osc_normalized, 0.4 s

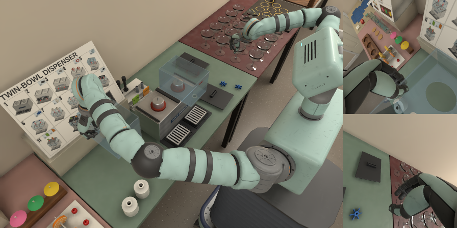R 482 -380 1041, 0 0 -100, 82 -57 0, 20, tips 12 23 104, 17 56 105, 3 56 105. L 584 415 1095, 2 -38 -93, 5 -92 38, 1, tips 13 -34 104, 18 -47 106, 4 -48 105. Base. Camera 65 618 1807, 40 -48 -78, -76 -64 1

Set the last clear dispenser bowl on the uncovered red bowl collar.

[0.002, -0.002, -0.002, 0.000, 0.000, 0.000, 0.51, 0.000, 0.000, 0.000, 0.000, 0.000, 0.000, 0.000, 0.000, 0.000, 0.055, -0.539, 0.153, -0.007, 0.003, -0.023, 1.00, 0.000, 0.006, 0.010, 0.000, 0.000, 0.000, 0.000, 0.000, 0.000, 0.000, 0.000, 0.000]
